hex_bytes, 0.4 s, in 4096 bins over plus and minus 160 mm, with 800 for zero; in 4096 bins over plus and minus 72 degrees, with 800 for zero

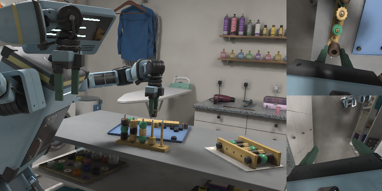R -211 145 911, 0 100 0, 14 0 99, 110. L 62 309 1519, 0 100 0, 43 0 90, 38. Base. Camera 1338, 1 15 99, 100 -4 0

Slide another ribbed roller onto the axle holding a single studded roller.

8008008008008008000007FF7FE8F9800800800C66800800800
